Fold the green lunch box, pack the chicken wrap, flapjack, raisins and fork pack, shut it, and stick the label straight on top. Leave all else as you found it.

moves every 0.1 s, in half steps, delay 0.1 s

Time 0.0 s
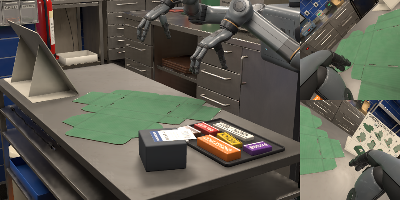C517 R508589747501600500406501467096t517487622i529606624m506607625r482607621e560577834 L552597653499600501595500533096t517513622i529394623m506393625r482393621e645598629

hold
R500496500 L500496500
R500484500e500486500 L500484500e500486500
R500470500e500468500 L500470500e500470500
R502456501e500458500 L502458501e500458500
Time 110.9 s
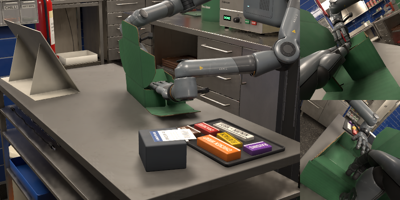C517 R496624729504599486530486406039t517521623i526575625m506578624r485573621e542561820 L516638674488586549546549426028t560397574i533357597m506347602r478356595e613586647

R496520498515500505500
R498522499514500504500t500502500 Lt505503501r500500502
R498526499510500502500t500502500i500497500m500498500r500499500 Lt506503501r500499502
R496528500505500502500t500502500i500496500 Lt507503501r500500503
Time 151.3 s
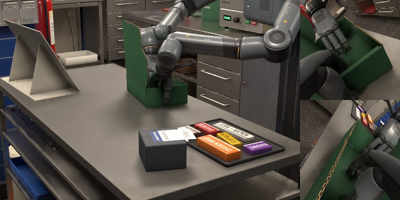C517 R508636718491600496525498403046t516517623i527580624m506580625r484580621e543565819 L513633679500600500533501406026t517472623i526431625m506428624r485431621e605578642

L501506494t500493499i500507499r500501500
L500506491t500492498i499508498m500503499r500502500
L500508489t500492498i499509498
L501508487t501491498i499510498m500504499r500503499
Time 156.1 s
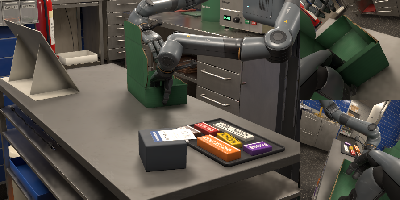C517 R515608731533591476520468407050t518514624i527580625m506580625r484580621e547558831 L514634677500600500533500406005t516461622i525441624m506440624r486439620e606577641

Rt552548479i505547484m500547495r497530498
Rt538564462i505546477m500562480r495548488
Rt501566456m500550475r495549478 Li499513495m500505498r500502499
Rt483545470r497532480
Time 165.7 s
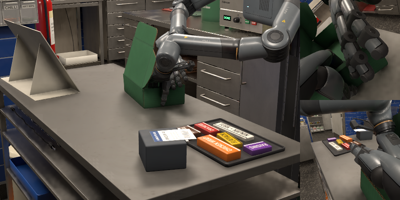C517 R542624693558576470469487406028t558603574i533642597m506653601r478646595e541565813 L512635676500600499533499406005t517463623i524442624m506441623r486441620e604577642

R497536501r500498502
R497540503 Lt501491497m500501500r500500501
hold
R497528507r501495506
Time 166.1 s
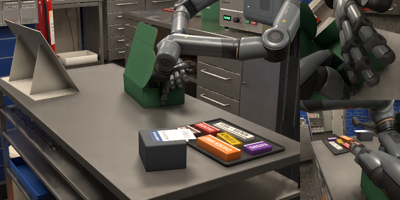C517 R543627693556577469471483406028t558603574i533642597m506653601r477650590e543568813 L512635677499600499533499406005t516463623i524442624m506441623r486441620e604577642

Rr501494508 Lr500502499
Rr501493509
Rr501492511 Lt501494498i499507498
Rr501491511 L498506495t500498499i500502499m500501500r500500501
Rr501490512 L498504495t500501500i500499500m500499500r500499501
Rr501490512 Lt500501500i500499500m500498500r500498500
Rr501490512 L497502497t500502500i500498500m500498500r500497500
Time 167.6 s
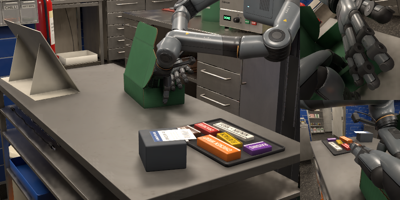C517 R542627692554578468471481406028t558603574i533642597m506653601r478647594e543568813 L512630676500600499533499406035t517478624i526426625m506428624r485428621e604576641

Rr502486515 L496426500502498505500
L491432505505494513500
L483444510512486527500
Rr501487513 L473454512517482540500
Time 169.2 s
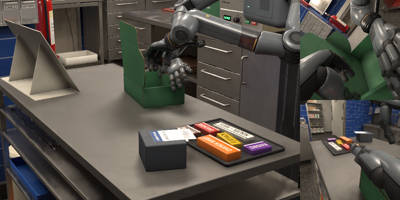C517 R542627692554578467471481406028t558603574i533642597m506653601r478644597e543568813 L509604673470595508546521414035t517479624i526427625m506428625r485427621e619577634

L541482398498480475500
L538482403499480478500
L522490440499488487500
L505498478
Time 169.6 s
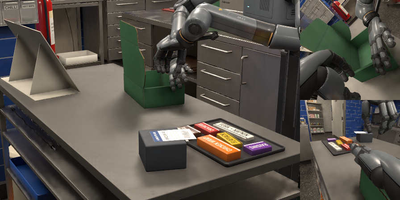C517 R542627692554578467471481406028t558603574i533642597m506653601r478644597e543568813 L520601653484599503560512421035t517479624i526427625m506428625r485427621e627571628

L495502498499500497500
hold
R502524510r501487513 L498504495500496500500t500503500i500498500m500497500r500497500
R504500511 L512508464502480501500t500508500i501493500m500492500r499492500
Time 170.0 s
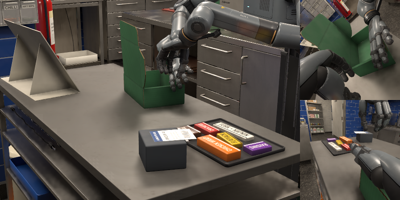C517 R542627692554578467471481406028t558603574i533642597m506653601r478644597e543568813 L521600650487599503562511422035t517479624i526427625m506428625r485427621e627570627

R506474511e486472507 L524512430502464501500t500512500i501488500m500488500r499488500
R506452511e484462512 L533514414504456502500
R500434515r500502499e488462521 L536512413503454503500
R493450545r499508492e502470540 L538512414503454503500
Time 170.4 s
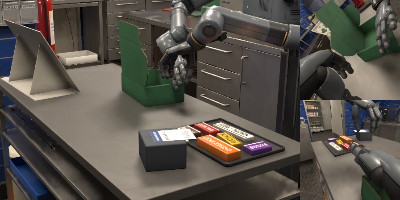C517 R542621694557576470469487406028t558603574i533642597m506653601r480632609e541563815 L525602638486599502578512438056t517489624i527416625m506417625r484416621e638570626

R481474577502498496500r499508492e515476559 L535514415503454503500
R470490603r499506493 L533514416501454503500
R465498618 L533514416501454503500
R465500624 L535514415503454503500
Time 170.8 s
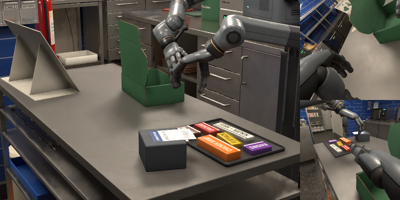C517 R540614705559576471469488406028t558603574i533642597m506653601r479638605e544557827 L532605621483599499592516465059t517491624i527415625m506415625r484415621e650570627

R465500624 L536514413503454503500
R465500624r500504495e541470560 L536514413504454502500
R465500624e538466552 L533514414502454501500
R463500624e537468545 L531514415501454503500
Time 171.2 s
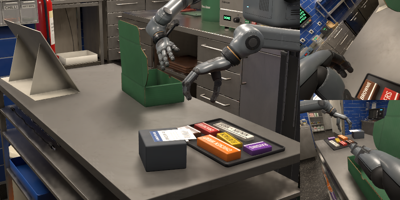C517 R531613735559576471469488406028t558603574i533642597m506653601r479640602e553552843 L541608600482598496598518503060t517491624i527415625m506415625r484415621e658571630

R462500625e534472537 L533514414501452503500
R462500625e530474531 L535514415503452503500
R466500616e526478525 L531512420503456503500
R480500574e514486513 L517508451502474501500
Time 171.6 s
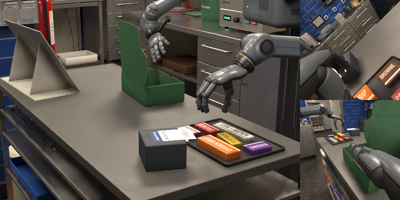C517 R523613761559576471469488406028t558603574i533642597m506653601r479640602e561545851 L548610581482598492591520537060t517491624i527415625m506415625r484415621e659575633

R492502527 L505504483
hold
L500502500498500499500
hold
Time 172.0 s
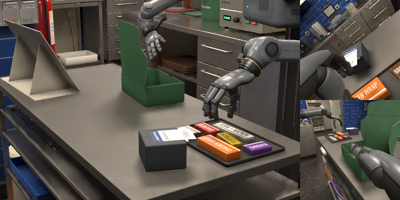C517 R521613771559575471469488406028t558603574i533642597m506653601r479640602e563544853 L551612575483598491586519548060t517491624i527415625m506415625r484415621e658577634

hold
hold
hold
L499498502
L501496503
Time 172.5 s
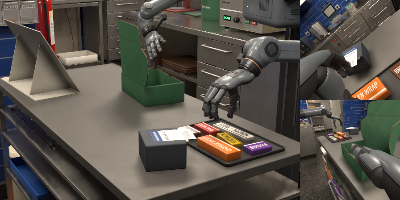C517 R521613771559575472469488405028t558603574i533642597m506653601r479640602e563544853 L551612575483598490586520548060t517491624i527415625m506415625r484415621e658577634

L504496502
hold
hold
L498506499
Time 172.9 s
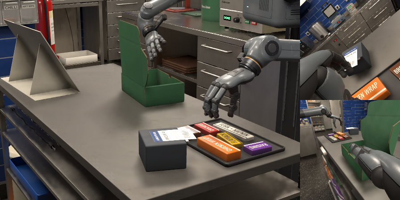C517 R521613770559575471469488406028t558603574i533642597m506653601r479640602e563544853 L551611575483598490586520547060t517491624i527415625m506415625r484415621e659577634

L486532496
L475558493
L474564491
L483558495
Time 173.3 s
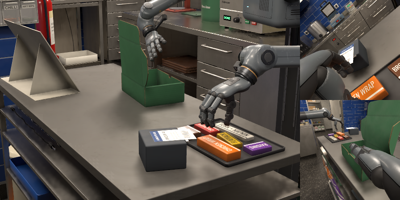C517 R521613770559575471469488406028t558603574i533642597m506653601r479640602e563544853 L548619574483598490586519547060t517491624i527415625m506415625r484415621e655579634

L493550497
L498544499t500497500i500503500m500503500r500503500
L502536501t500494500i500505500m500505500r500505500
L502526501i500505500m500505500r500505500
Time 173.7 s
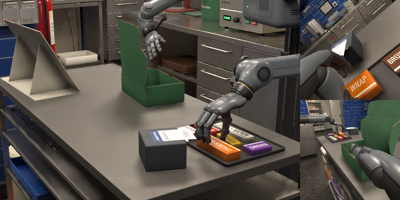C517 R521613771559575471469488406028t558603574i533642597m506653601r479640602e563544853 L546630574483598490586519547057t517490624i527416625m506417625r484417621e651582636

L500514500t500501500i500505500m500505500r500505500
Li500505500m500505500r500505500
L500500500i500505500m500505500r500505500
Li500499500m500505500r500505500
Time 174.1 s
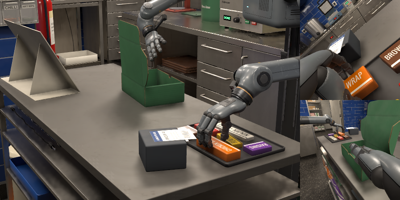C517 R521613770559575472469488406028t558603574i533642597m506653601r479640602e563544853 L546632574483598490586520547050t517489624i526422625m506423625r485423621e650583637

Lt500499500i500501500m500501500r500505500
Lt500494500i500503500
Lt501490499i500505499m500501499r500501500
hold
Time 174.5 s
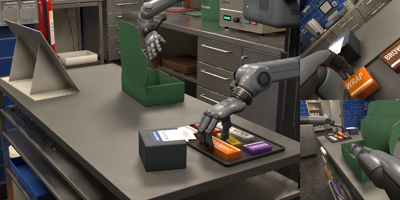C517 R521613770559575471469488406028t558603574i533642597m506653601r479640602e563544853 L546632574483598490586520547049t517489624i526424625m506424625r485427621e650583637

Lt500491499i500505499m500504499
hold
hold
L499464508
L496432520
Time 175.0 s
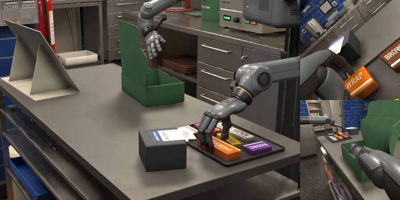C517 R521613770559575471469488406028t558603574i533642597m506653601r479640602e563544853 L546632574483598490586519547047t517488624i526424624m506425624r485426621e650583637

L486418551
L479426587
L473434606501500498500t502491500i500506500m500502500r500501500
L472446617502502495500
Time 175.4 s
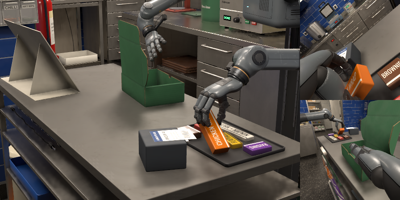C517 R521613770559575472470488405028t558603574i533642597m506653601r479640602e563544853 L543617584483598490586520547044t516487623i526425624m506428624r485427621e654582637

L472466623507504490500
L473486630508506486500
L473496635509508484500
L473498637509508484500
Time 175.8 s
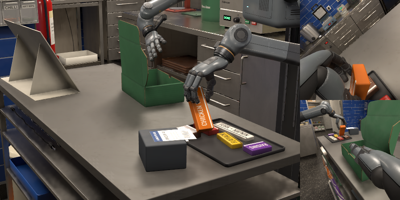C517 R521613770559575472469488405028t558603574i533642597m506653601r479640602e563544853 L539610607488599493587514547043t517486624i526424625m506429624r485428621e651586640

L473500635509508484500
L474500633509508484500
L472498628506506487500
L467498623503504493500
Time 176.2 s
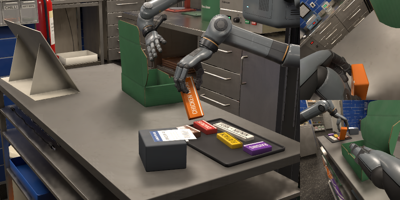C517 R521613770559575472469488405028t558603574i533642597m506653601r479640602e563544853 L533610640501600500591499541043t517486624i526424625m506429624r485428621e641589643

L463500619502504501500e442514527
L459500617500504504500
L456500614498502510500
L455502611497500512500
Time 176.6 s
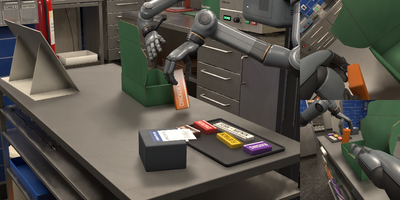C517 R521613770559575472469488405028t558603574i533642597m506653601r479640602e563544853 L525610666502600500592498539043t517485624i526424625m506429624r485428621e628593649

L454502609496500514500i499508499r500501500
L454500609494502513500
L455500607494502513500e444500547
L456502605496500514500e445496550
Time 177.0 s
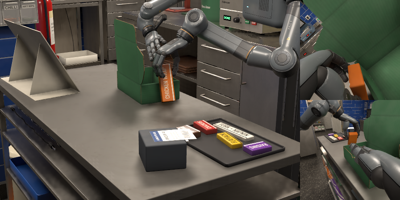C517 R521613770559575472470488405028t558603574i533642597m506653601r479640602e563544853 L515610689493600497592507538043t517486624i526424625m506429624r485429621e616595660

L458506600496500514500e449496552
L462512590497500512500e449488536
L470532563499500508500e461484513
L477554533498500505500e482492507
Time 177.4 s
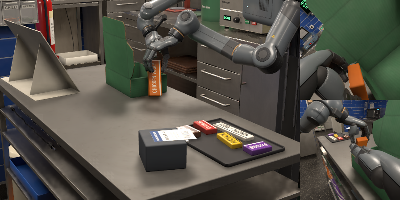C517 R521613771559575472469488405028t558603574i533642597m506653601r479640602e563544853 L505612711484599493591517538043t517486624i526424625m506429624r485429621e604594669

L485576509e502502505
L491584496e512508503
L497572492
L499550493
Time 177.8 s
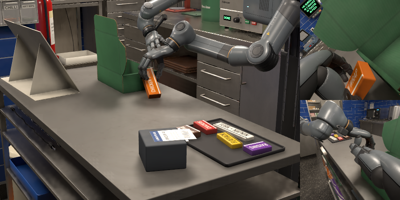C517 R521613771559575471469488406028t558603574i533642597m506653601r479640602e563544853 L501624716482598492590520538043t517486624i526424625m506429623r485429621e602593671

L500526496t500493499i500505499m500504500r500501500
L502528495t500494499
L501528494m500504500
L495504498500500500500t501497500i500502500m500503500
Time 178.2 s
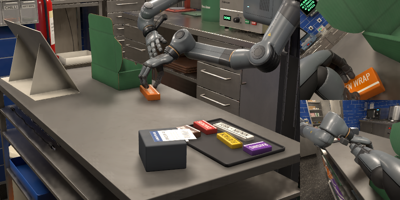C517 R521613771559576471470488406028t558603574i533642597m506653601r479640602e563544853 L501629716482598492590520538027t517476622i525434624m506432624r485430621e603594672

L493502497t501498501i500502500r500501500
Lt501497500i500502500m500502500
Lt501497500i500502500m500502500
L503504497i500502500m500502500
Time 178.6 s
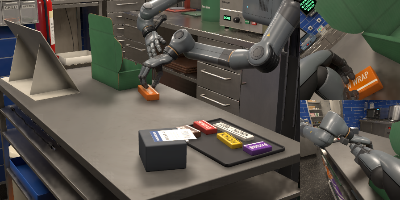C517 R520613770559575472469488405028t558603574i533642597m506653601r479640602e563544853 L500629716482598493591520538022t517473622i525436624m506435624r485430621e603594672

Lt500497500i500502500m500502500
Lt500497500i500502500m500502500r500501500
Li500502500m500502500
Lt500497500i500502500m500502500
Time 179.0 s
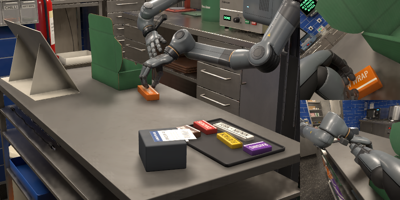C517 R521613771559575471469488406028t558603574i533642597m506653601r479640602e563544853 L501629716481598493590520538017t517471622i525438624m506437624r485431621e603594672

Li500502500m500502500
Lt500497500i500502500m500502500
Li500502500m500502500
Lt500497500i500502500m500502500
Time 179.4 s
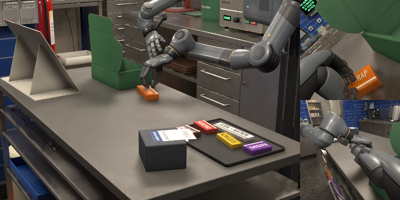C517 R521613771559575471469488406028t558603574i533642597m506653601r479640602e563544853 L501629716481598492590520538011t517468622i525441624m506440624r485432621e603594672

Li500502500m500502500
Lt500497500i500502500m500502500
Li500502500m500502500
L499502497t500497500i500502500m500502500
Lt500497499i500502499m500502499
Lt500497499i500502499
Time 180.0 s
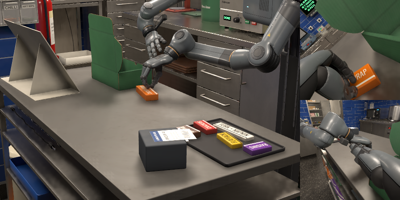C517 R521613771559575471469488406028t558603574i533642597m506653601r479640602e563544853 L501630716482598492590520538004t517465622i524445624m506444624r485432621e603594672

Li500502500m500502500
hold
Lt500499500
R488498501502496505500 L500496500t500500501i500499500m500499500
R455492502511482520500 L500480500t500510502i501489502m500489502r499494501
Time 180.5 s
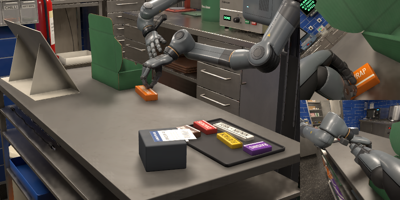C517 R521613771559575471469488406028t558603574i533642597m506653601r479640602e563544853 L500630716482598492590520538000t517462622i524447623m506446624r485432621e603594672

R424484504520470535500 L501464498501500498500t499525502i502473502m500474502r499486501
R411482504523464543500 L502466496502500496500t499531501i503470501m500471501r498483500
R410484506524462544500 L502474495502500495500t500523500i502477499m500481499r499487500
R412484505524464544500 L505480493502498495500m500488498r499492499
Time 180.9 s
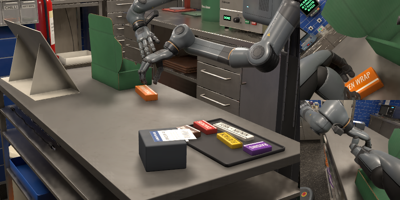C517 R507611772545589491490495401028t558603574i533642597m506653601r479640602e555545847 L501624715483598493591519538044t517484624i526423626m506423626r484419622e602593672

R414484506524464544500e459488458 L508482492502498495500m500494499
R414486508522464545500 L508484492503498493500
R419490506521466542500 L506486492503498493500m500499500
R439504504519472532500 L505486493503498493500
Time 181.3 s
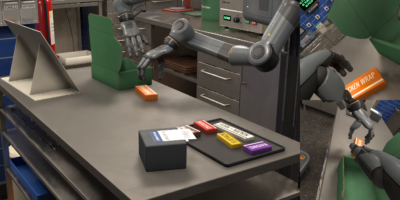C517 R489609774518598513513511401028t558603574i533642597m506653601r479640602e546544837 L502621714487599495591514539067t517495624i527412624m506411624r484411621e602593671

R461518500512480523500 L506486492502498495500
R485538495506490511500 L507486494502500495500
R500550491 L508488492501498492500
R507556490 L506486492501498492500
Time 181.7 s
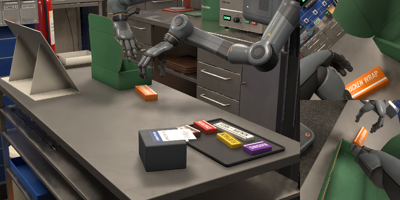C517 R476612775493597525527526407028t558603574i533642597m506653601r479641602e542545832 L504618712492600497591508540068t517496624i527412624m506411624r484411621e602593671

R507550490499500502500 L505486493503498493500
R506534492 L505486493502498495500e494494493
R504518495 L506488492502498495500
R503508499 L505490493502500495500
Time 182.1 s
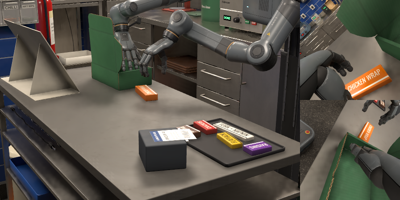C517 R477622773493597525527526407028t558603574i533642597m506653601r479641602e543550830 L505615711497600499591503542068t517496624i527412624m506411624r484411621e600592671

L504492495502500496500
hold
hold
hold
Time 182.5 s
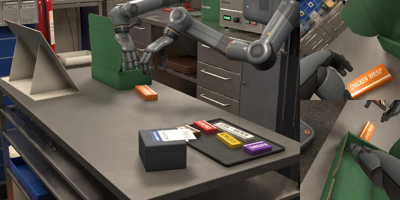C517 R477623773492597525527526407028t558603574i533642597m506653601r479641602e543550830 L506613710500600500591500542068t517496624i527412624m506411624r484411621e600592670

hold
hold
R502498501
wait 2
L479530502500508500500t500499500m500501500r500501500
L462558503500516500500
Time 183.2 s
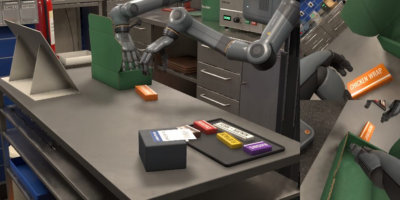C517 R478623773492597525527526407028t558603574i533642597m506653601r479641602e543550830 L506613710500600500591500542068t517496624i527412624m506411624r484411621e600592670

L462566503500516500500
L471558502500514500500
L484552502e493492490
L493548501t500497500i500504500m500503500r500503500e493490482
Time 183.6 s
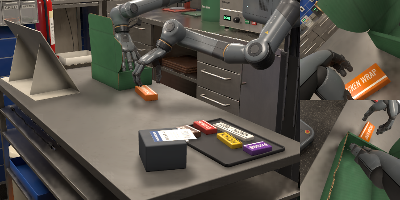C517 R478623773492597525527526407028t558603574i533642597m506653601r479641602e543550830 L499624710501600500594500533067t517495624i527412624m506412624r484412621e598591671

L498540499t500495500i499506500m500505500r501505500e497496488
L500532500t500495500i499506500m500505500r500505500e503502497
L500518500t500495500i499506500m500505500r500505500
Lt500496500i500505500m500505500r500505500
